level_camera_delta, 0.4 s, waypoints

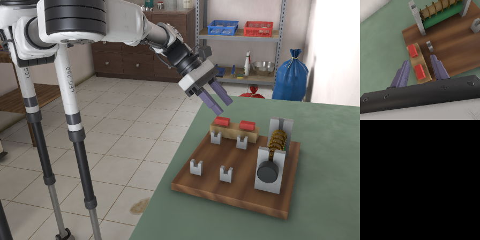R 108 338 776, 64 70 -32, -54 12 -83, 47. Camera 453, -1 44 90, 100 2 0

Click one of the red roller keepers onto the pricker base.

R490508524485481503500
